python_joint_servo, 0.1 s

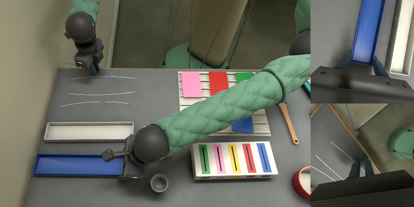R joints 31 19 -45 92 35 -102 117, 741 -58 862, 0 0 -100, -95 -30 0, 14. L joints 42 33 -46 71 62 -66 -30, 936 274 868, 26 -33 -91, -78 -63 0, 60. Torso joints 885. Camera 1029 472 1590, -38 -31 -87, -64 77 1
right.servo_j([0.544, 0.324, -0.785, 1.614, 0.603, -1.773, 2.041])
right.gripper.move(0.014)
left.servo_j([0.738, 0.577, -0.808, 1.247, 1.083, -1.149, -0.526])
left.gripper.move(0.060)
torso.move(0.885)

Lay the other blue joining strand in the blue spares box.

right.servo_j([0.543, 0.323, -0.786, 1.610, 0.602, -1.769, 2.040])
left.servo_j([0.738, 0.576, -0.807, 1.246, 1.085, -1.148, -0.529])
left.gripper.move(0.057)
